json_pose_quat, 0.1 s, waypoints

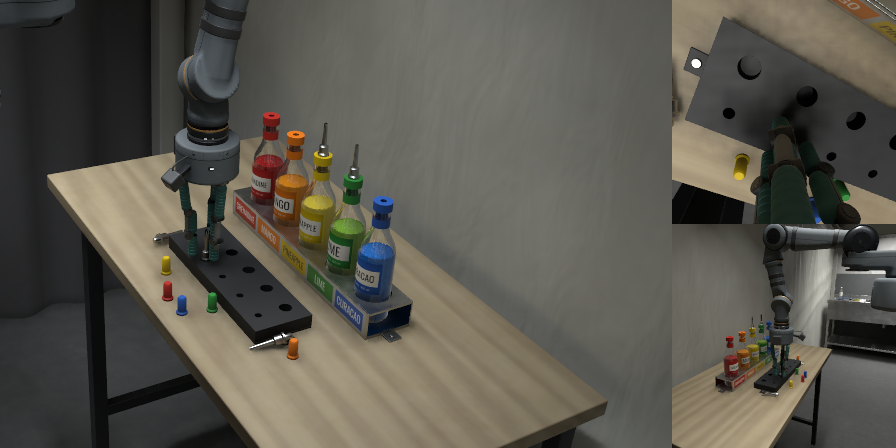R 482 11 49, 1 0 -100, 94 -34 1, 27. Camera -137 -1221 883, 51 71 -49, 84 -54 9
{"arm": {"position": [0.482, 0.011, 0.049], "rotation": [0.003, 0.819, 0.574, 0.001], "gripper": 0.027}}

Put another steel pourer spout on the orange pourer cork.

{"arm": {"position": [0.482, 0.010, 0.044], "rotation": [0.007, 0.818, 0.575, 0.000]}}
